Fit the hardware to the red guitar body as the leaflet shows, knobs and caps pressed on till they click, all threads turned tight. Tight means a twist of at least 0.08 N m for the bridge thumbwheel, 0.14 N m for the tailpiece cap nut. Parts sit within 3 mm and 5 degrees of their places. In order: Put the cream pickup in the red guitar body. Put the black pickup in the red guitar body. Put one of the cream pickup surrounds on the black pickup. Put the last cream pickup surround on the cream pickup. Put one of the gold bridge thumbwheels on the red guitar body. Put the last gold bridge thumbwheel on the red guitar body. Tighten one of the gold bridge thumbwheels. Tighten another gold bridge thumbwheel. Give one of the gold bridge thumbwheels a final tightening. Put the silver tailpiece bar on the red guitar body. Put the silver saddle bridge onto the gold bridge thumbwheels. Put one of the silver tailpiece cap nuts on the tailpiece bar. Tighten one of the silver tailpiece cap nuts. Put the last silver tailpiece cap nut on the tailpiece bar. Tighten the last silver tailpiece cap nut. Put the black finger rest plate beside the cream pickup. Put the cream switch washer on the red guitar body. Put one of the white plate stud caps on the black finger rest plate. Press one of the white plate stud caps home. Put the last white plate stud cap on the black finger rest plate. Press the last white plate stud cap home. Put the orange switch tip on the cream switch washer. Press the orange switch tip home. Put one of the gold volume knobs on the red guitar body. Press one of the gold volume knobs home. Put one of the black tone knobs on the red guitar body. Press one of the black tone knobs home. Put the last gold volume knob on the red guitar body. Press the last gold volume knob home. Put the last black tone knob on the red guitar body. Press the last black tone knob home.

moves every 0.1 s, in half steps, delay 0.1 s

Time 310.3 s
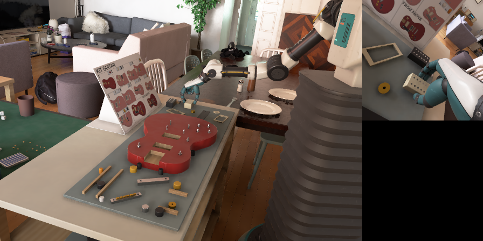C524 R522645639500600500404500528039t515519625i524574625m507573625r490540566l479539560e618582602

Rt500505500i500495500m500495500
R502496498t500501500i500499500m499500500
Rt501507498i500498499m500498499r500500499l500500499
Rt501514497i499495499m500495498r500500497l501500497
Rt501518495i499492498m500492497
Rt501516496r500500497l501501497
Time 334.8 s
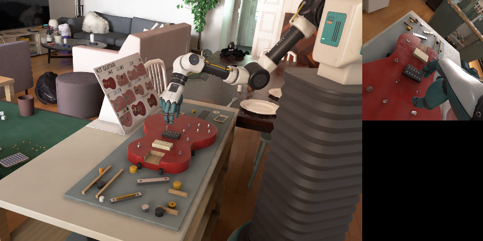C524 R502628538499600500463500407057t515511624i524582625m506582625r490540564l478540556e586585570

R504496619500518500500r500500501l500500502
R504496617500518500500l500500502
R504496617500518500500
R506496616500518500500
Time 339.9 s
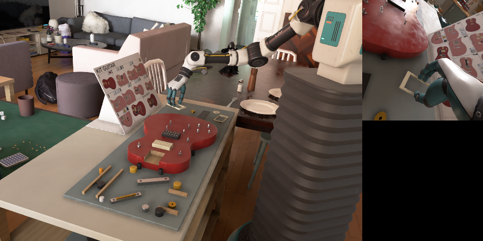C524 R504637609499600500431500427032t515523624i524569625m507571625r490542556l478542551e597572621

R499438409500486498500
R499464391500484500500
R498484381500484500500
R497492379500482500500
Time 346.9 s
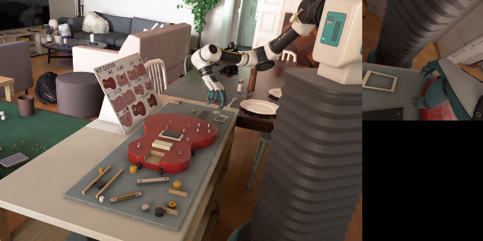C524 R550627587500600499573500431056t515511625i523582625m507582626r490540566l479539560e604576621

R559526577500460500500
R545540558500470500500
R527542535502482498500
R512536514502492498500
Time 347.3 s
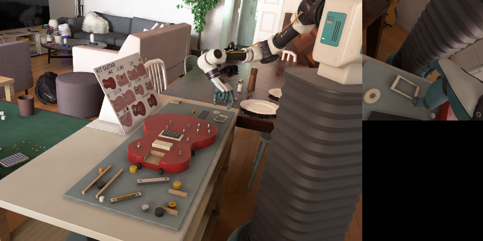C524 R561634602500600499587500451056t515511625i523582625m507582626r490540566l479539560e611569631

R504520501
hold
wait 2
R500498498
R500500498i500501500m500501500
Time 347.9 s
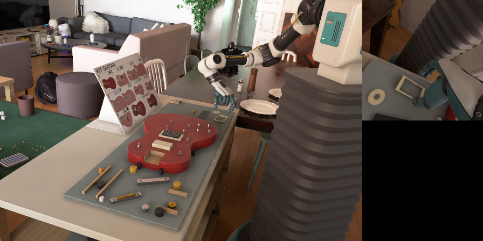C524 R562638603500600500588500453056t515511625i523582625m507582626r490540566l479539560e612573628

R500508498
R499520496500500502500
R499536496
R500546498
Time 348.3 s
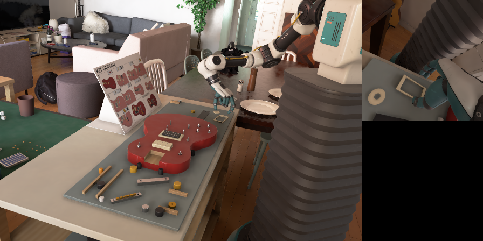C524 R562640603500600500588500453057t515511625i523583625m507583626r490540566l479539560e613574626

R500540498
R499528496
R499514496
hold
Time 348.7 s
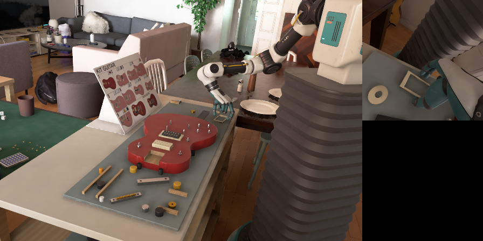C524 R561648602500600500588500453057t515511625i523583625m507583626r490540566l479539560e613580620

hold
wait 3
R498496500
hold
hold
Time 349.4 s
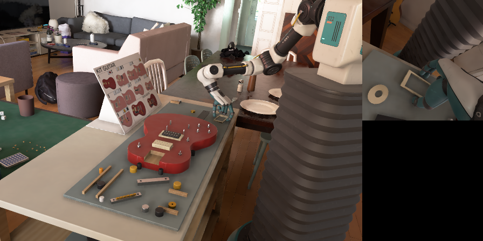C524 R561649602500600500588500453057t515511625i523583625m507583626r490540566l479539560e613580620

hold
Rt500505500i500495500m500495500
hold
Ri500495500m500495500
Rt500504500i500495500m500494500
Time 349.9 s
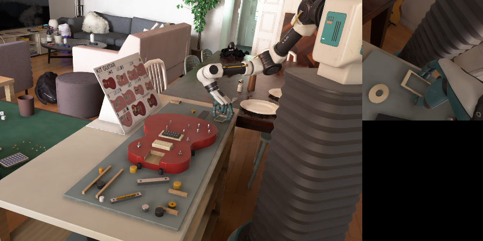C524 R561649603499600500588500453050t515514625i523579625m507579626r490540566l479539560e613580620

Rt500504500i500495500m500494500
Rt500504500i500495500m500494500
Rt500500499i500495500m500499500
R500498498t500502499i500499500m500498499
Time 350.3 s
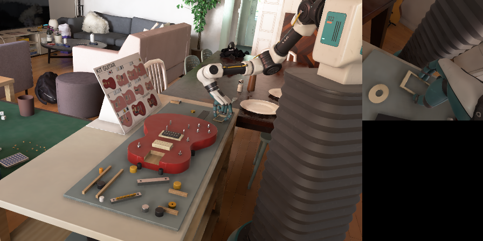C524 R561649603500600500588500453041t515518625i524573625m507573626r490540566l479539560e613580620

Rt500507499i500499500m499496499r500500499l500500499
Rt500508499i500498499r500500497l500500497
Rt500507499m500496499
R500498498t500506500i500497500m500496499r500500497l500500497
R500496498t501506499i500497500m500495499r500500497
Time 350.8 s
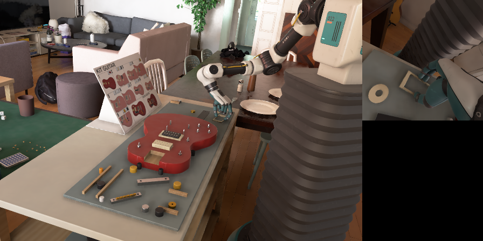C524 R561648602499600500588500453034t515522624i524571625m506571625r490540564l479539557e613580620

Rt501507499l500501498
R502496498t501508498i500497499m500495498r500500497l501501498
R502494498t501509498m500494498l501501498
R502492498r500501497l500501498
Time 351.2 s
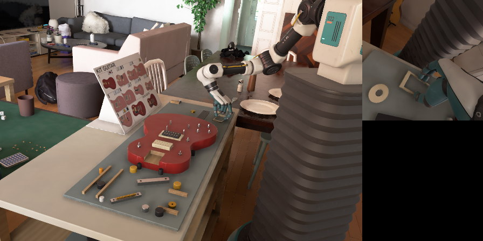C524 R561648602500600500588500453033t515523624i524569625m506571625r491540560l479540554e613580620

R500482498l500501498
R500466498
R496442501500504500500r499501498l500501499
R490422503500512500500
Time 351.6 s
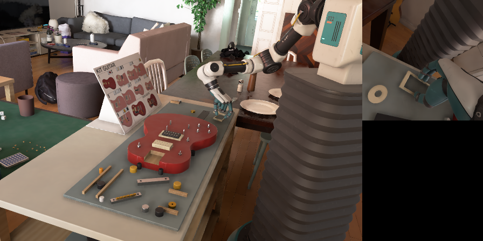C524 R561645602499600500588501453033t515523624i524569625m506571625r491541558l479541552e613578622

R475416512500530500500
R460424516500548498500
R446448522498562498500
R437472525498572500500
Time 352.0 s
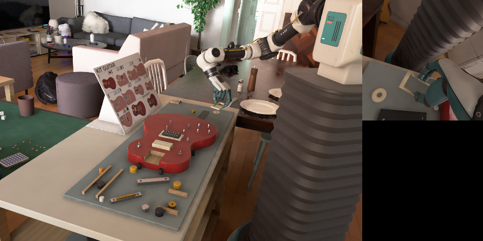C524 R557631605500600501579501438033t515523624i524569625m506571625r490542556l478542551e609563635

R433488528498576500500
R433494528500578500500
R433496528500578502500
R435498527500576502500
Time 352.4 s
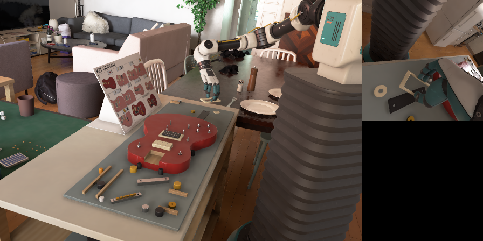C524 R544627610501600500539500408033t515523624i524569625m506571625r490542556l478542551e606554640

R435498527500576502500
R435496527500578502500
R435496529500578502500
R435498529500576502500
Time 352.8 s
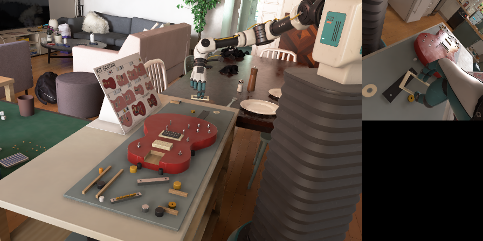C524 R531627616500600500489500401033t515523624i524569625m506571625r490542556l478542551e605550641

R439498525500572502500
R446498522500564502500
R460498516500550502500
R473498510500534502500
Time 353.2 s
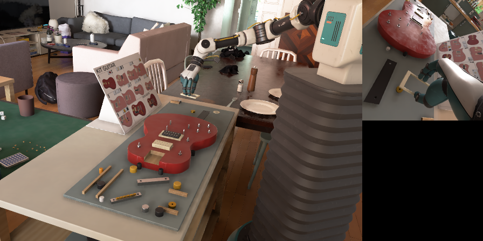C524 R519627621500600500443500418033t515523624i524569625m506571625r490542556l478542551e605549642

R486498504
R496498501502506500500
hold
R500496498
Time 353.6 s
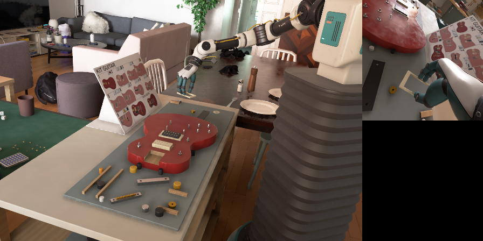C524 R516627623500600500431500427033t515523624i524569625m506571625r490542556l478542551e606551641

R502496498500500502500
hold
hold
hold
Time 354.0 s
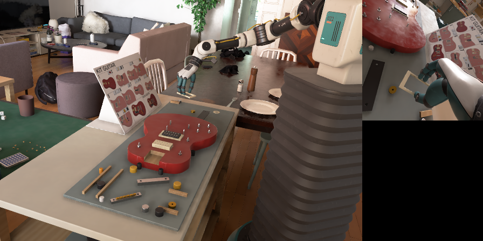C524 R516627623499600500431500427033t515523624i524569625m506571625r490542556l478542551e606551641

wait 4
B501503504
B505511514
B511522529
B516534544
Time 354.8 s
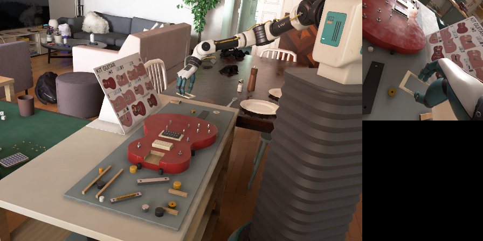C524 R514627620499600499432499426033t515523624i524569625m506571625r490542556l478542551e604550639

B520544557
B522551565
B523555570
B523556571
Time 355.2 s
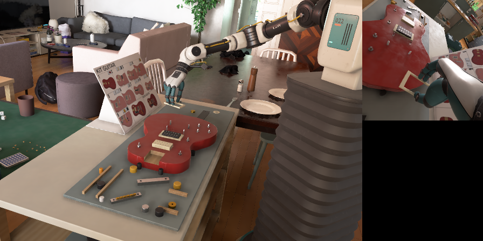C524 R500627576499600500445499416033t515523624i524569625m506571625r490542556l478542551e586550611

B523554569
R505496503 B521548562
B517539552
B513530539
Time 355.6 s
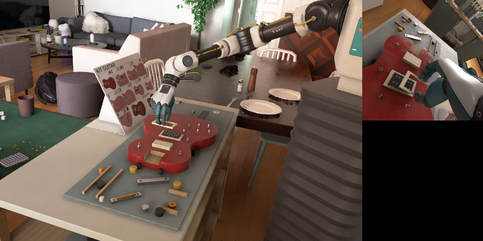C524 R493627520500600500463500407033t515523624i524569625m506571625r490542556l478542551e570550572

B508518524
hold
hold
hold
